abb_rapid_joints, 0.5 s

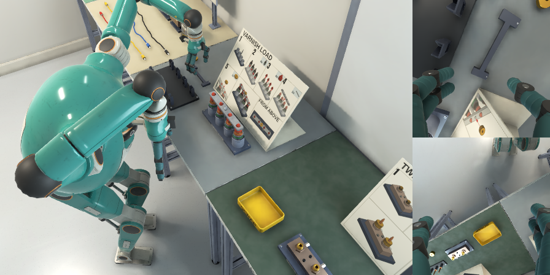R joints 37 136 25 106 -36 103 130, 328 -293 362, 0 0 -100, 0 100 0, 126, tips 0 -75 146, 12 74 147, -12 74 147. L joints 125 111 -99 126 -81 80 91, 397 391 103, 5 3 -100, 60 80 6, 71, tips 0 44 146, 12 -44 147, -12 -44 146. Torso joints 385. Base. Camera 479 -905 1144, -4 65 -76, 100 1 -4
T_ROB_R: MoveAbsJ [37.0,135.9,24.7,106.3,-36.1,103.2,130.0], vmax, fine, tool0;
T_ROB_R: g_MoveTo 126.1;
T_ROB_R: Set_thumb [0.0,-74.9,145.6];
T_ROB_R: Set_index [11.5,73.6,146.7];
T_ROB_R: Set_middle [-11.5,73.6,146.7];
T_ROB_L: MoveAbsJ [125.4,111.5,-99.1,125.5,-81.1,80.4,91.3], vmax, fine, tool0;
T_ROB_L: g_MoveTo 71.4;
T_ROB_L: Set_thumb [0.0,44.3,145.8];
T_ROB_L: Set_index [11.5,-44.1,146.5];
T_ROB_L: Set_middle [-11.5,-44.4,146.5];
Set_torso [385.3];
Set_base [0.0,0.0,0.0];

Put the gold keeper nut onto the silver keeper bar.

T_ROB_R: MoveAbsJ [36.8,135.9,24.6,106.5,-36.2,103.1,130.0], vmax, fine, tool0;
T_ROB_L: MoveAbsJ [124.4,121.5,-108.8,109.1,-79.9,78.0,73.6], vmax, fine, tool0;
T_ROB_L: g_MoveTo 48.0;
T_ROB_L: Set_thumb [0.0,34.3,145.8];
T_ROB_L: Set_index [11.5,-31.9,146.6];
T_ROB_L: Set_middle [-11.5,-32.1,146.5];
Set_torso [386.2];
Set_base [0.0,-0.1,0.0];
